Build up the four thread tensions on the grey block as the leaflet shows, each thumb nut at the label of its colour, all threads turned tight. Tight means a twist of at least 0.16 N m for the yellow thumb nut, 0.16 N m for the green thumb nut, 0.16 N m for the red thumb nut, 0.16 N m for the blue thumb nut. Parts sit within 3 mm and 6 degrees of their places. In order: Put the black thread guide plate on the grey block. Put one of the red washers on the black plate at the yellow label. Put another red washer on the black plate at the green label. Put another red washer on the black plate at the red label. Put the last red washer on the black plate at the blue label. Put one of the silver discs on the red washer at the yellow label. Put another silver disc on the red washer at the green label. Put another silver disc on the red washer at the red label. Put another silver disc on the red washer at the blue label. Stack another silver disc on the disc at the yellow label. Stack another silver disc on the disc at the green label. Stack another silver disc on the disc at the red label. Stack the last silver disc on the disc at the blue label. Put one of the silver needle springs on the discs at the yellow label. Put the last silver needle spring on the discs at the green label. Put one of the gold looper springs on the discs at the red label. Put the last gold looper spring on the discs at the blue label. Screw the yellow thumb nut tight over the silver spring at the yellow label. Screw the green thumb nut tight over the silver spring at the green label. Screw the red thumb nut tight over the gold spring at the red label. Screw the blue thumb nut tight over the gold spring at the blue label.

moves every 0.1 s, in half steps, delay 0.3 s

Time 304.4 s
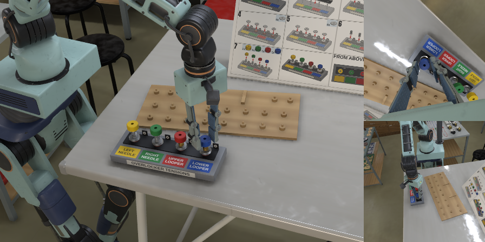C539 R497700477500600500414500448033e424595513

hold
hold
R500500500500524500490
R500500500500566500500
R500500500500594500500
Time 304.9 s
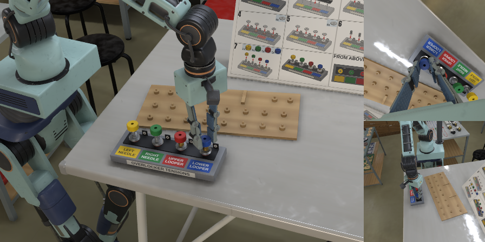C539 R497700477500600500415500448026e424595513

R500500500500600500500
R500500500500604500500e519494526
R500500500500604500500
R500500500500604500500
R502500501500602500500
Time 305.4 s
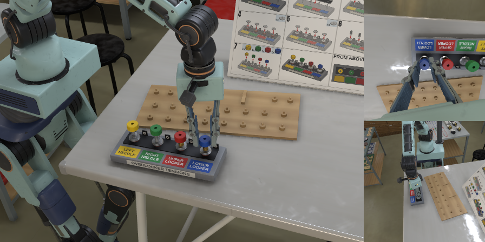C539 R497700477500600500401500516026e427594516

R502500501500602500500
R502500501500604500500
R503500499500604500500
R503500499500602500500
R503500499500602500500
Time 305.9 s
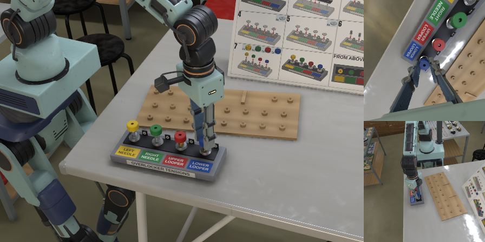C539 R497700477501600500460500592026e431593523

R503500499502602501500
R503500499502604501500
R503500499500604500500
R503500499498602499500
R503500499500602500500
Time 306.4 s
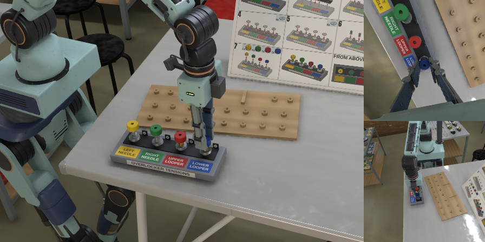C539 R497700477500600500554500584026e435593528

R503500499500604500500
R503500499500604500500
R503500499500602500500
R503500499499602502500
R503500499499604502500
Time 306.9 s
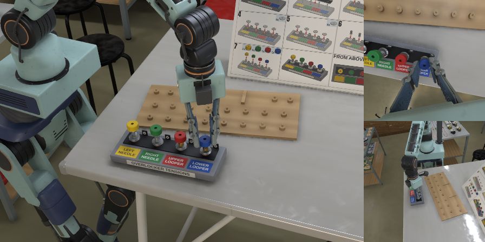C539 R497700477500600500600500502026e439594533

R503500499499604502500
R503500499500604500500e523512526
R503500499500602500500
R502500501500602500500
R502500501500602500500
